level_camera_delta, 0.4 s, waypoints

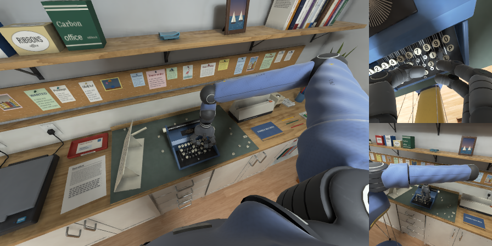R 111 684 485, -1 100 0, 99 1 -11, 20, tips 0 -22 158, 15 21 161, -15 20 160. Base. Head -20 45. Camera 798, 0 71 70, 100 0 0

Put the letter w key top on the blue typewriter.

R569480562500588499501t500500500i500500499m500499500 B500500501 E500500
